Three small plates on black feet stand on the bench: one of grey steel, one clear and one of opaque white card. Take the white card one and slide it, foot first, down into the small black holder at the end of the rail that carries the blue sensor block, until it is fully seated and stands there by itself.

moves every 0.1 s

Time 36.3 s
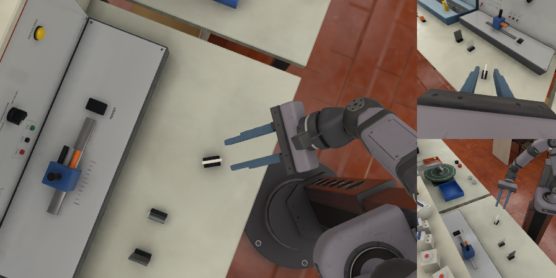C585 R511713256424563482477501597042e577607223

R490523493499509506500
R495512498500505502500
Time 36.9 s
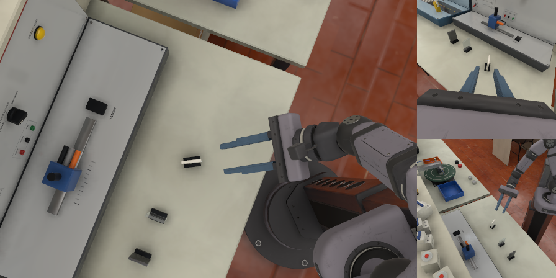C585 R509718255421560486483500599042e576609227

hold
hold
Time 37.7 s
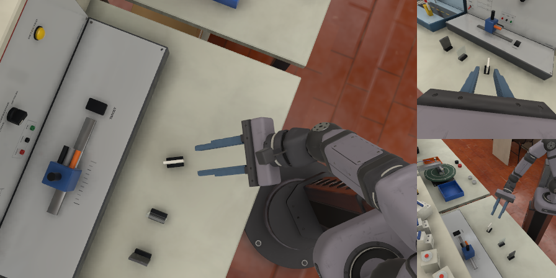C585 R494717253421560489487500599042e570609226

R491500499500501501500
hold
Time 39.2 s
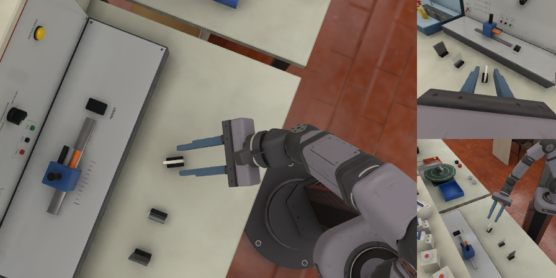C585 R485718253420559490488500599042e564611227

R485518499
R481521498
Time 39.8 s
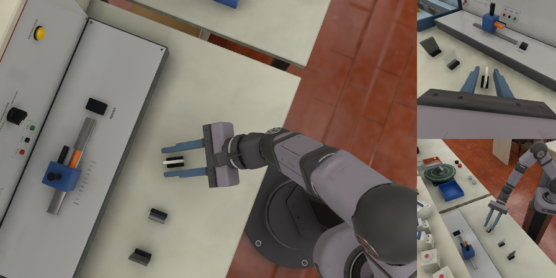C585 R475729252420559490488500599042e554618233

R498503500
hold
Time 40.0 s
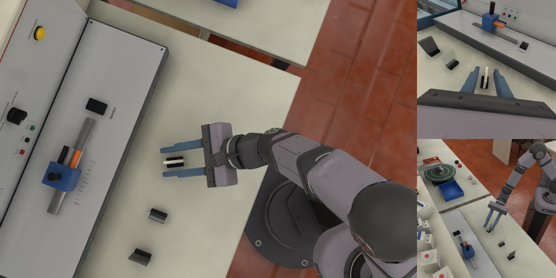C585 R475730252420559490488500599042e554619234

hold
R501500500501500499460
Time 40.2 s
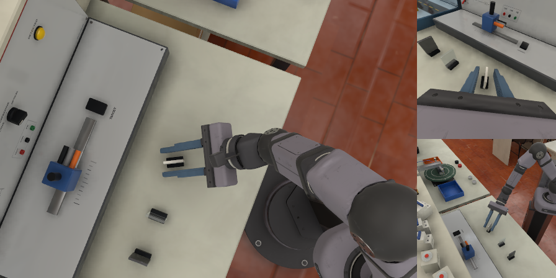C585 R475730252420559490488500599042e554619234

R501500500501500499460
R500499499500500500469
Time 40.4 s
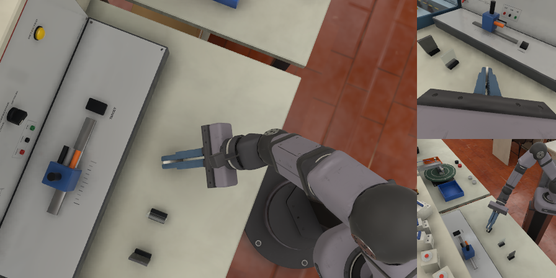C585 R475730252421560490488500599005e554619233

hold
R500500500
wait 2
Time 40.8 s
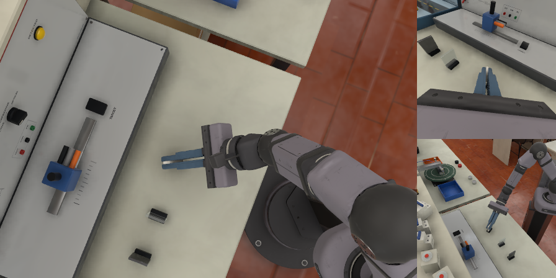C585 R475730252420560490488500599005e554619233

R499492501500500501500
R496482503500501503500
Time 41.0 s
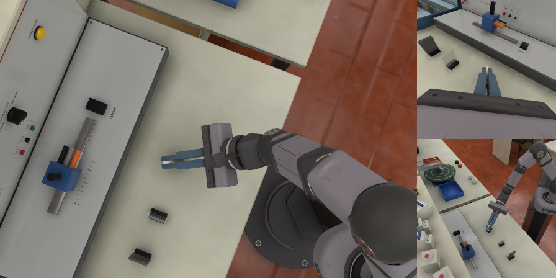C585 R475728252420559490488500599005e554618233

R488472509500504503500
R480467515500506502500
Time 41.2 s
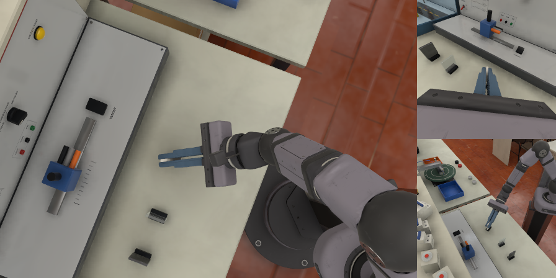C585 R473723254418557492491500600005e556616230

R471470522500508500500
R465477527500510499500
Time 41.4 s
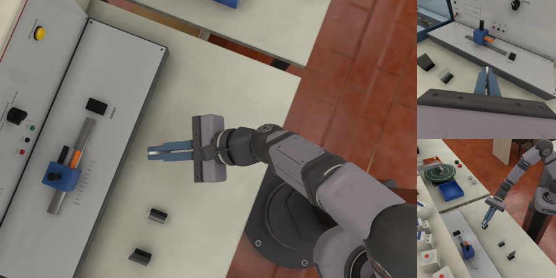C585 R467716258418557497496500600005e556614227

R461485530499512499500
R461490531499513499500
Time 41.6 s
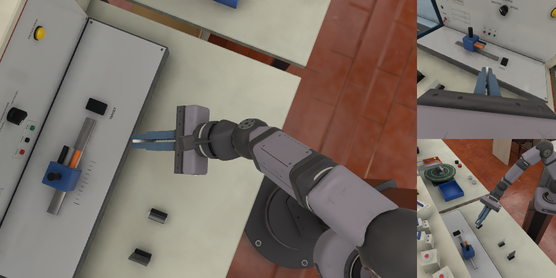C585 R458712265419558503504500600005e554615226

R460494532500514499500
R460497533500515499500
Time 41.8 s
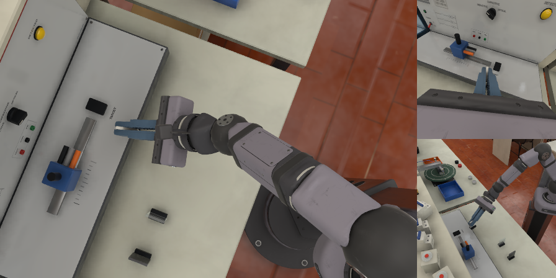C585 R450711271420559511514501599005e550617227

R462501532500515499500
R465503530501514499500
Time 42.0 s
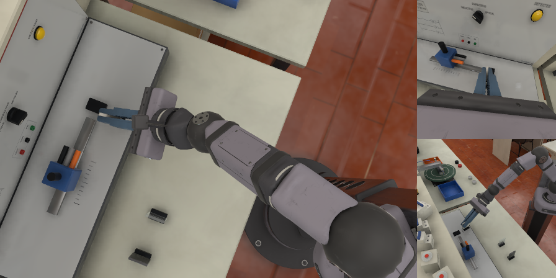C585 R441711278422560519525501597005e545621228

R474504523501511500500
R483504514501507500500
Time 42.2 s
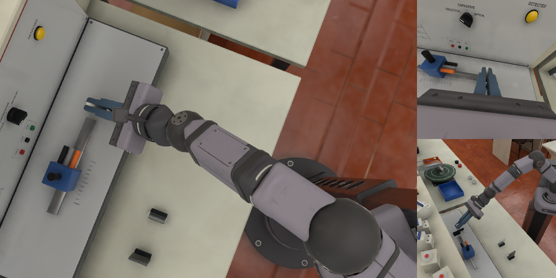C585 R435712283424560526533500594005e540625228

R492502507
R498500503500501500500
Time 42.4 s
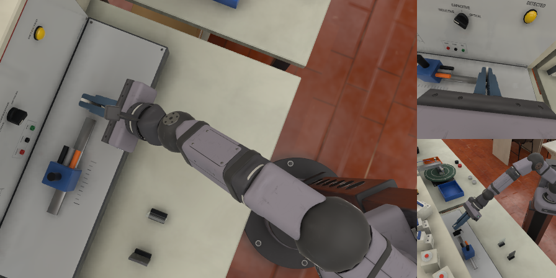C585 R433712285425560529535500594005e539627229

hold
hold
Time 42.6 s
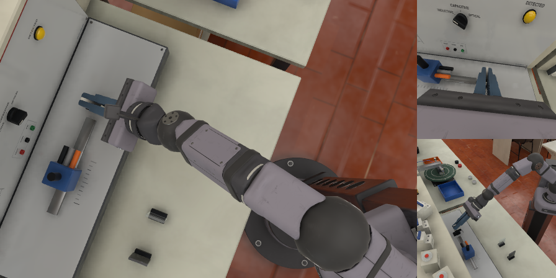C585 R433712285425560529536500593005e539627229

R496502502
R493504503
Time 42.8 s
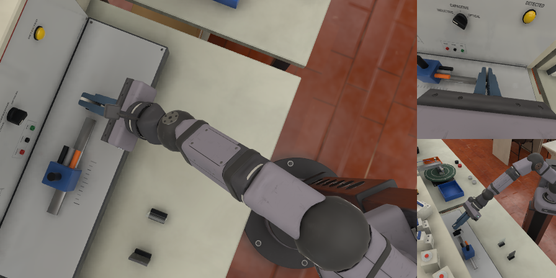C585 R432712285425560529536500593005e538627229

R493507503501500499500
R496509502
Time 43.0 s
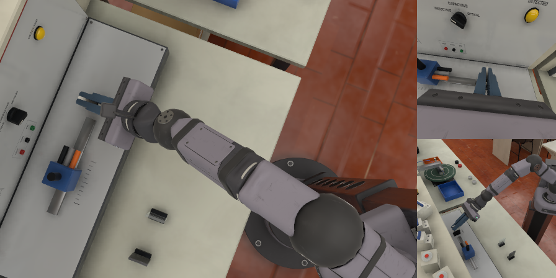C585 R431714286425560529536499593005e537629230

R498509501
R500509500
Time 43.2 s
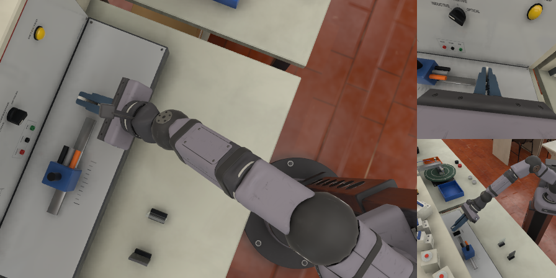C585 R430716286425560529536499593005e536630230

R501507501
R501508501
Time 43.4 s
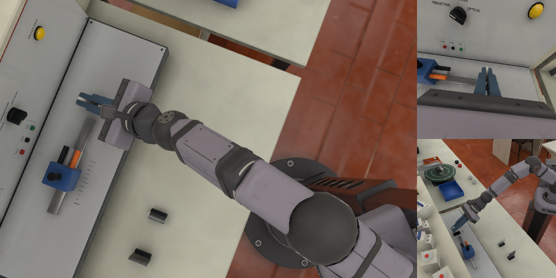C585 R430716286425559529536499593005e536630230

hold
R500508502
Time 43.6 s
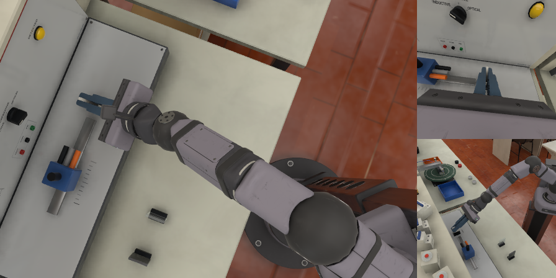C585 R430716286425560529536499593005e536630230

hold
hold
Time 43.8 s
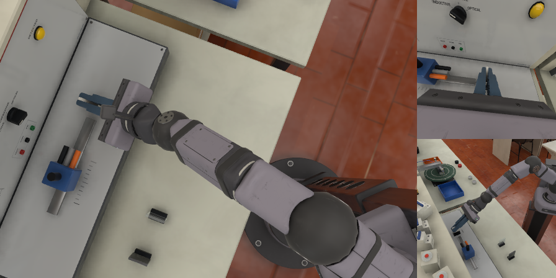C585 R430716286425560529536499593005e536630230

R500503501
R500500500500500500500
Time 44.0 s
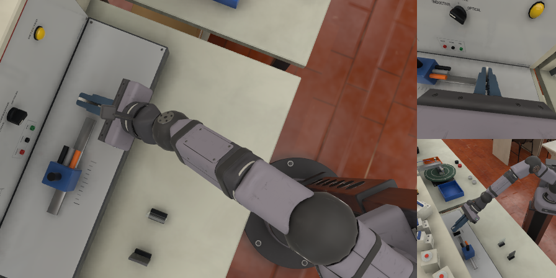C585 R430716286425560529536499593005e536630230

R500499500
hold
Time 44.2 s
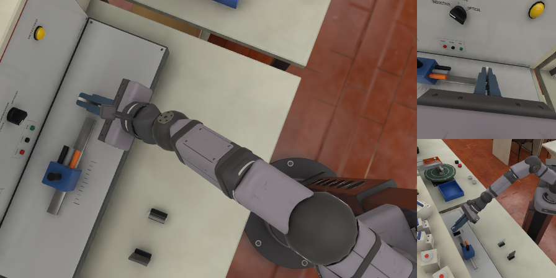C585 R430716286425560529536499593005e536630230

hold
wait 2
R500498500
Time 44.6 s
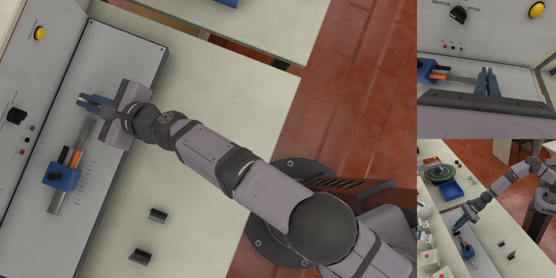C585 R430716286425560529536499593005e536630230

hold
hold
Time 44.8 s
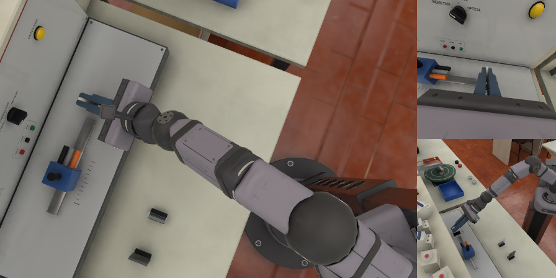C585 R430716286425560529536499593005e536630230

R500498500500500500523
hold
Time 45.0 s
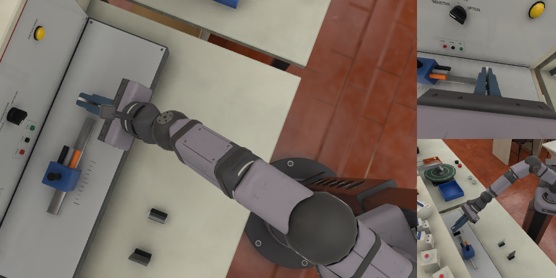C585 R430716286425560529535499594020e536630230

hold
hold
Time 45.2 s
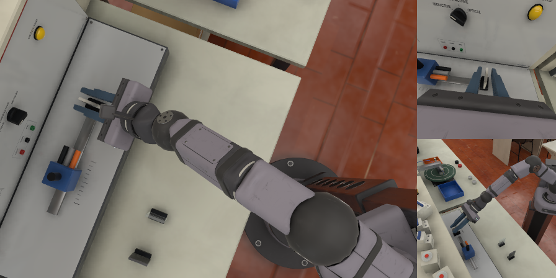C585 R430715286425560529536499593028e536630230

R501500500500500500503
R506496498
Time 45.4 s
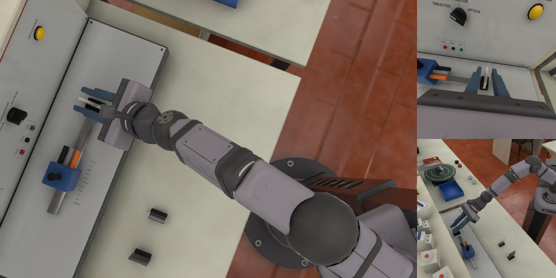C585 R431715286425560529535499593031e536630230

R512489495500500500508
R521481492
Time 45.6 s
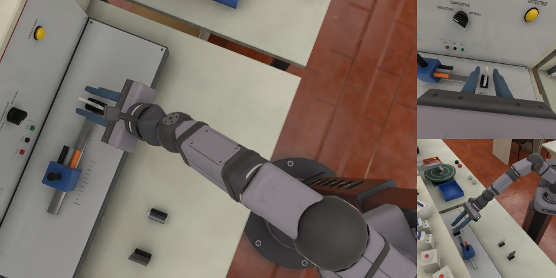C585 R434712284425560529535499594039e538627229

R527475490500500500508
R530472488
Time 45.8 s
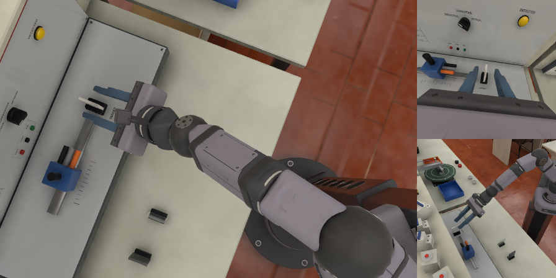C585 R440706282425559529536499593047e543621226

R530473487500500500503
R524480490
